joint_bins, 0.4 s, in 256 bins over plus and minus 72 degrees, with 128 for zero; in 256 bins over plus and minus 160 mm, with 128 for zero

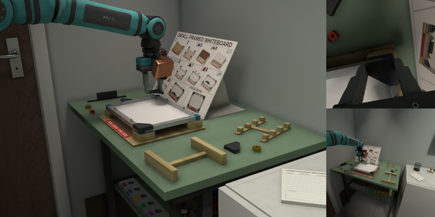R joints -5 14 92 0 75 101, 785 67 876, -1 0 -100, 100 -10 -1, 44. Base. Camera 58 -1116 1258, 52 80 -32, 83 -56 -5

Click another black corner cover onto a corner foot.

128 128 128 128 127 128 79 128 128 128
